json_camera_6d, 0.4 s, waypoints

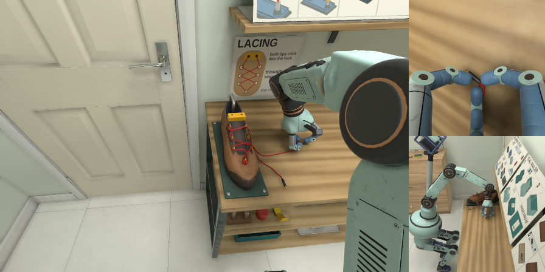R 346 25 645, 46 68 57, -87 21 45, 16, tips 0 -17 133, 14 7 132, -14 7 132. Base. Head -5 46. Camera 1305, 0 -70 -72
{"arm": {"position": [0.346, 0.025, 0.645], "rotation": [-0.186, 0.701, -0.688, -0.866, 0.214, 0.452], "gripper": 0.016, "thumb": [0.000, -0.017, 0.133], "index": [0.014, 0.007, 0.132], "middle": [-0.014, 0.007, 0.132]}, "base": [0.000, 0.000, 0.000], "head": [-0.082, 0.799]}

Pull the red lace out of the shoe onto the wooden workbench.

{"arm": {"position": [0.347, 0.025, 0.645], "rotation": [-0.187, 0.699, -0.690, -0.864, 0.217, 0.454], "gripper": 0.019, "thumb": [0.000, -0.017, 0.132], "index": [0.016, 0.010, 0.134], "middle": [-0.015, 0.010, 0.134]}, "base": [0.000, 0.000, 0.000], "head": [-0.085, 0.799]}
